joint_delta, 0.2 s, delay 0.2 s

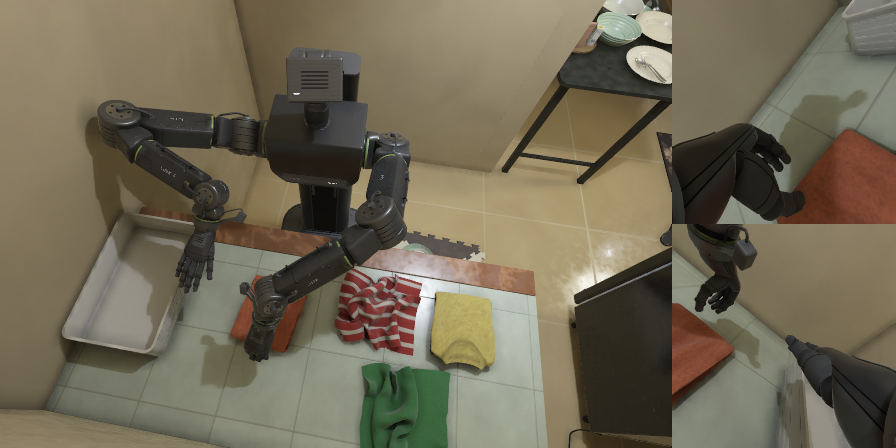R joints 147 63 -137 143 59 -73 93, 440 -236 985, 19 -3 -98, 96 -19 19, 25, tips 47 87 62, 23 120 82, 4 129 86, -15 121 82, -33 103 72. L joints 114 1 -122 71 101 -49 51, 600 -73 925, -11 3 -99, -94 32 12, 32, tips 13 -17 104, 18 -62 105, 3 -61 105, -10 -62 102, -24 -64 92. Torso joints 619. Base. Camera 752 119 1909, -46 -4 -89, -12 99 2

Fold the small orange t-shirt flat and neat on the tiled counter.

R499500500501499500501501t500500500i500500500m500500500r500499501l500500500 L443447537418454418576499t500500500i500501500m500500500r500500500l500500500 B500500500
